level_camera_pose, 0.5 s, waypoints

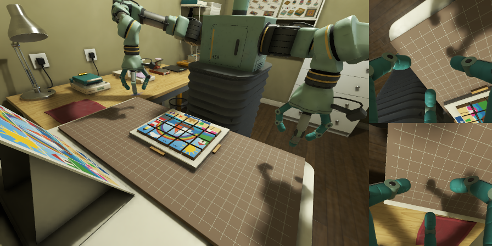R -210 270 726, -1 100 -2, -75 -2 -66, 61, tips 0 -39 141, 33 19 140, -34 19 140. L 317 260 379, 1 100 1, -57 2 -82, 61, tips 0 39 140, 33 -19 140, -33 -19 140. Base. Camera 377, 2 52 86, 100 -4 0
R447567431499600498425498434061t500500500i500500500m500500500 L579565345501600501443502418061t500500500i500500500m500500500 B500500500

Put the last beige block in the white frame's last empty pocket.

R440565443499600499421498438061i501500500 Li501500500m499500500
